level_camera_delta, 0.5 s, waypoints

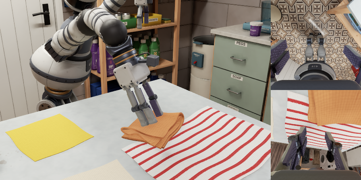R 41 359 714, 42 87 -25, 52 0 86, 44. L 26 255 1390, 0 100 0, -16 0 -99, 120. Camera 451, 0 38 93, 100 1 0

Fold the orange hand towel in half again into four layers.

R524539519494496519515 L500500500
